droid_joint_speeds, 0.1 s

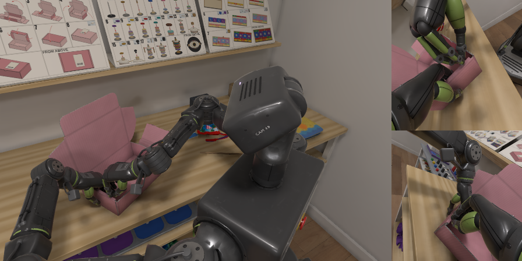R joints 90 12 -95 113 35 -74 85, 451 113 840, 25 15 -96, 86 43 29, 0, tips 14 39 124, 21 48 125, 4 49 125, -12 51 122, -28 53 110. L joints 74 38 -73 78 109 -75 -61, 510 132 778, 0 -1 -100, 11 99 -1, 6, tips 15 -39 124, 21 -62 125, 4 -58 125, -12 -57 121, -27 -58 109. Torso joints 262. Base. Camera -79 387 1466, 49 -66 -57, -80 -61 2

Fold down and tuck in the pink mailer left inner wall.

[0.00, 0.00, 0.00, 0.00, 0.00, 0.00, 0.00, 1.00, 0.000, 0.000, 0.000, 0.000, 0.000, 0.000, 0.000, 0.000, 0.000, 0.000, 0.000, 0.000, 0.000, 0.000, 0.000, 0.00, 0.00, 0.00, 0.00, 0.00, 0.00, 0.00, 0.96, 0.020, 0.030, 0.010, 0.000, 0.000, 0.010, 0.000, -0.010, 0.010, 0.000, -0.012, 0.000, 0.000, 0.000, 0.000, 0.000, 0.000, 0.000, 0.00]
